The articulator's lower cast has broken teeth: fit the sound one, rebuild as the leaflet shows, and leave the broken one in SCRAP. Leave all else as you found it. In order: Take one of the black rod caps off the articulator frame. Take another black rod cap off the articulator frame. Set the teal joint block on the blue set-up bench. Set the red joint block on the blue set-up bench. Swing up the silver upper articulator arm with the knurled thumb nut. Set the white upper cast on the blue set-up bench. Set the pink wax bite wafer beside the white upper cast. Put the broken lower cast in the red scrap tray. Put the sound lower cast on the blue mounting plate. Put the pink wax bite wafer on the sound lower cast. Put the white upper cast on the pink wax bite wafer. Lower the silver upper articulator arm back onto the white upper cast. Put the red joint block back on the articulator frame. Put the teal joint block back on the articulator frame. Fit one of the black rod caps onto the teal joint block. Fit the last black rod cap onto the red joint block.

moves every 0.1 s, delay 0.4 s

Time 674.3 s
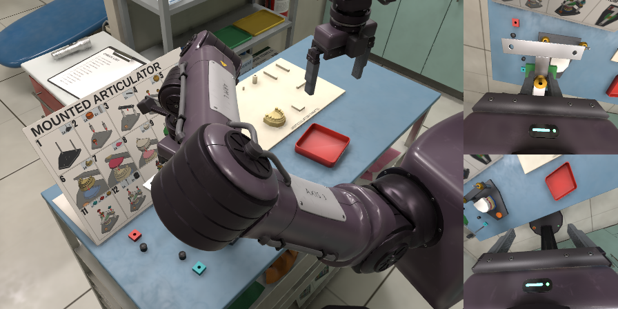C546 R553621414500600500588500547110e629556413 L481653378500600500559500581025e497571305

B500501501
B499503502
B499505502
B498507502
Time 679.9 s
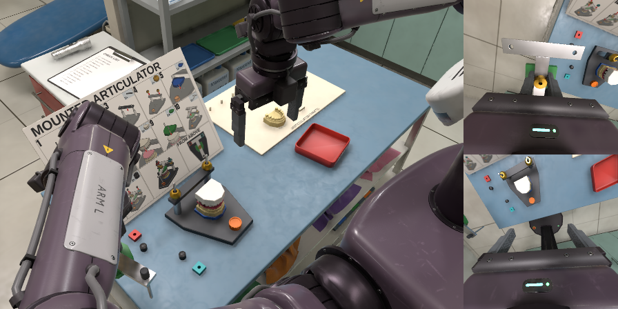C546 R516621379500600500582500557110e593556387 L449653335500600500549500587025e474571264

B497512505
B494524510
B492529512
B494524510
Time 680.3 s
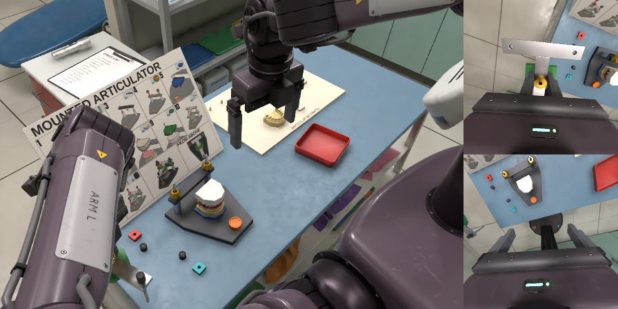C546 R515621378500600500582500557110e591556386 L448653333500600500549500587025e473571263

hold
hold
hold
hold
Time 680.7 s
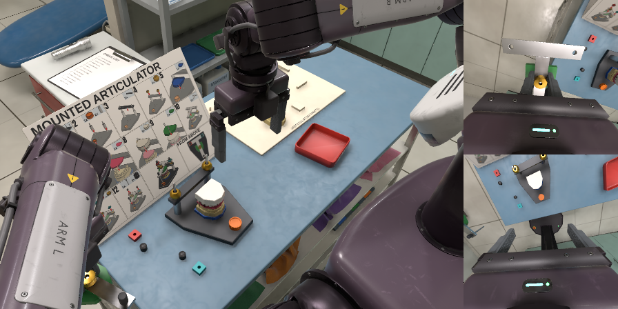C546 R504620365501600501580499560110e582556378 L438654318501600501546499589025e467571251

hold
hold
hold
hold
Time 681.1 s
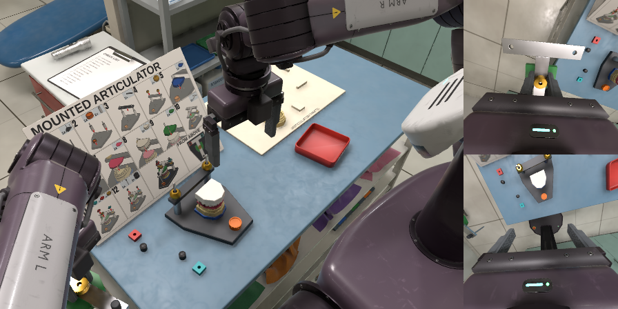C546 R507621370500600499580501559110e582556378 L441653322499600499546501589025e467570252

hold
hold
L502498500
hold
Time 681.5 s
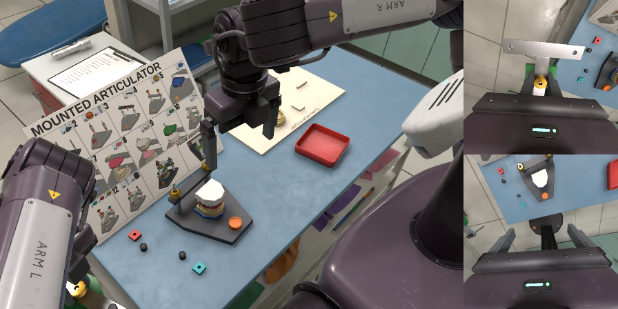C546 R505621367501600500580499560110e581556377 L439654320500600500546500589025e467571251

R500501498500500500463
R498508503500498500500
R495517511500496501500e495505506
R490525520500494501500e492507507
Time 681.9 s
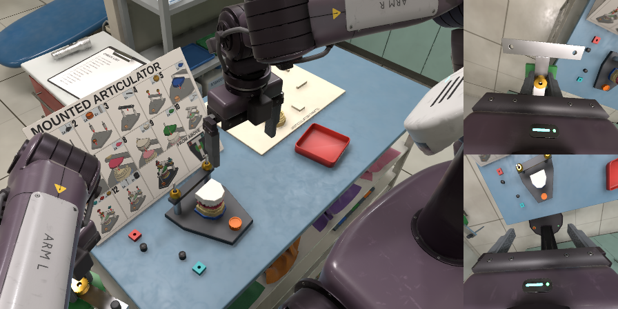C546 R506621368500600500580500560110e581556378 L440653321500600500546500589025e467571251

R485530525500493501500e486510509
R482534528500491500500
R481535529500490500500
R483538527500491501500
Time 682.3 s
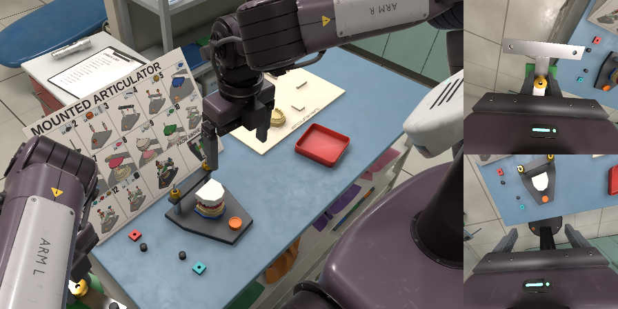C546 R502628372500600500577500564085e580558380 L440653320500600500546500589025e467571251

R486541524500492501500
R490543519501494501500
R493543513501496501500
R497538507500497501500
